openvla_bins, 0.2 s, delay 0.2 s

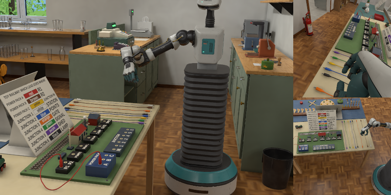R -56 -87 2126, 40 90 15, -20 25 -95, 10, tips 18 29 106, 18 65 108, 6 44 74, -10 40 66, -22 39 59. Base. Camera 1416, 2 -96 -26

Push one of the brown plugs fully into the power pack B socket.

128 128 128 128 128 128 27 128 128 128 128 128 128 128 128 128 128 128 128 128 128 128 108 128 128
